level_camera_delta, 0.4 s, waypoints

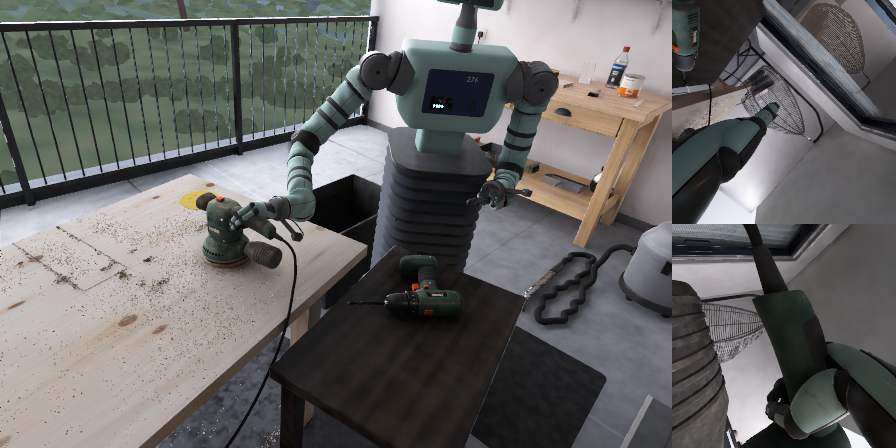R -206 553 893, -83 41 -38, -15 -82 -56, 0, tips 13 30 102, 17 38 102, 4 34 99. L 408 421 982, -28 -89 -36, 58 -45 68, 22, tips 47 -87 63, 22 -118 85, 4 -126 89. Camera 1434, 4 51 86, 100 -7 0

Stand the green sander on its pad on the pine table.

R501504502502500500500t495528486i498484491m500499500 L501500501500500500501t501500500i500498497m500497496
